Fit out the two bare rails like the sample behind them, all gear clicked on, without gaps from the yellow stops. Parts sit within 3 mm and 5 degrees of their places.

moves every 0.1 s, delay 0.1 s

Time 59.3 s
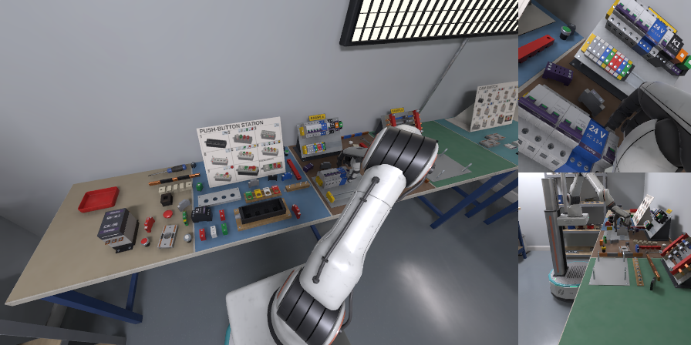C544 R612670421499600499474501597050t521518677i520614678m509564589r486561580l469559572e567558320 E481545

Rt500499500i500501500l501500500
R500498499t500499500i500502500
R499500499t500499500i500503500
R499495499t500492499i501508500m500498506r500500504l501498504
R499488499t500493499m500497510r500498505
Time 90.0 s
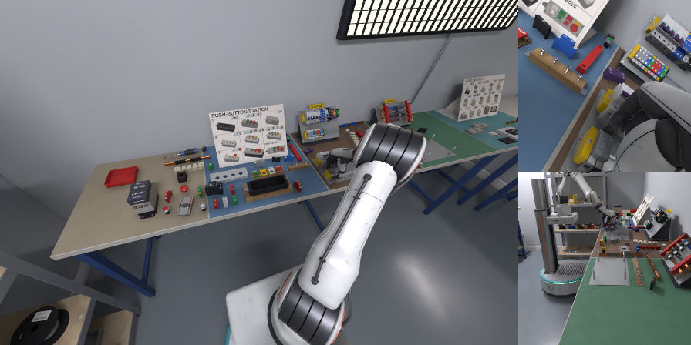C544 R599675425499600500473499596034t521528677i521602678m509564589r486561580l469559573e563556322 E481545

R499498500t500498500i500502500
R499493500t500494500i500507500m500499506r500499502l501498503
R499486499i500506500m500499508r500497509l501496505
R498472499t500498499i500503500m500499508r500499507l501497508
R495461499500501500500t500501500m500500509r500499504l500499505
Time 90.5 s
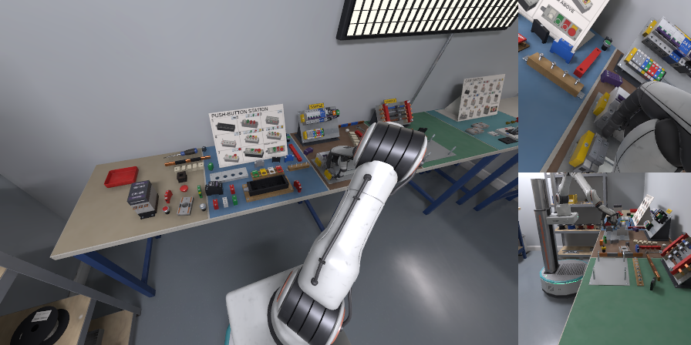C544 R599670426499600500473499596042t521522677i521609678m509563595r486558585l469556576e562555321 E481545

R481456502500507500500m500499508r500500503l500500503
R468461505500514500500m500499506l501500502
R461476506500517500500m500500503r500500503l501500502
R461492506499516500500r500500503l501500503
R462500506499516500500
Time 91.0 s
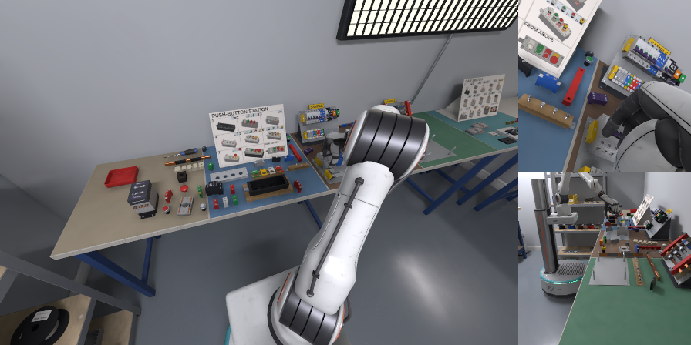C544 R585653428499600501494499600040t521524677i521609678m509562605r486558590l470556582e551545313 E481545

R467500505500514500500r500499502l500500502
R471500504500512500500r500499502
R474500504500511500500
R474500504500511500500
R475500503500511500500
